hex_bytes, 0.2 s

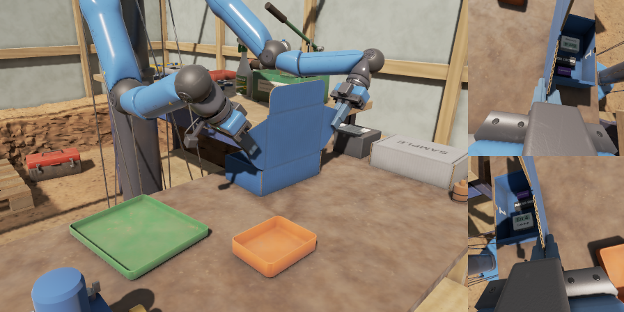R 36 289 812, 52 74 41, 60 2 -80, 6. L 288 289 1011, -54 74 -40, -62 -2 78, 6. Base. Camera 440, 0 36 93, 100 0 0

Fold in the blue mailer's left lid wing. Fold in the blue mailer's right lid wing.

8007FF8007EF7FF813FF57FE8098028168017ECFFF800800800
